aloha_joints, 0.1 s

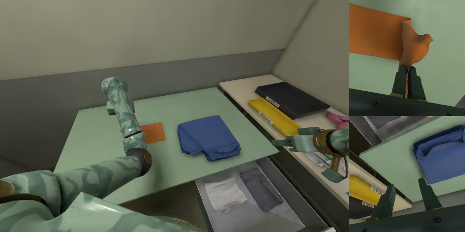R joints 37 71 -35 125 86 -82 50, 462 -315 1027, 50 17 -85, -34 94 0, 44. L joints 41 -14 33 104 26 -155 50, 460 374 964, 7 16 -98, -50 86 10, 6. Torso joints 378. Base. Head 15 46. Camera 130 21 1415, 67 18 -72, 26 -97 0
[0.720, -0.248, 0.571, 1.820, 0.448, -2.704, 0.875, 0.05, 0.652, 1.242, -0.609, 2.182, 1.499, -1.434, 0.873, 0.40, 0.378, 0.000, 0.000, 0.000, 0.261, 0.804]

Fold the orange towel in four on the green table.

[0.713, -0.270, 0.507, 1.782, 0.397, -2.669, 0.918, 0.05, 0.653, 1.241, -0.609, 2.182, 1.499, -1.435, 0.873, 0.40, 0.378, 0.000, 0.000, 0.000, 0.260, 0.804]
